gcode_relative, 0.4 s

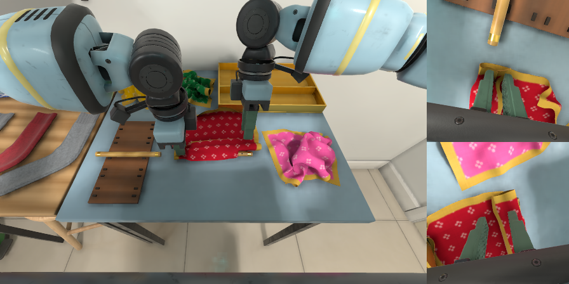R 513 -79 41, -35 1 -94, -94 0 35, 30. L 480 78 17, 0 -1 -100, 100 3 0, 14. Base. Head 0 54. Camera 244 0 366, 58 0 -81, 0 -100 0

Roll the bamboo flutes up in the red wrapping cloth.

T2 G91 G1 X0.0 Y0.0 Z0.0 A0.0 B0.0 C0.0 S5.5
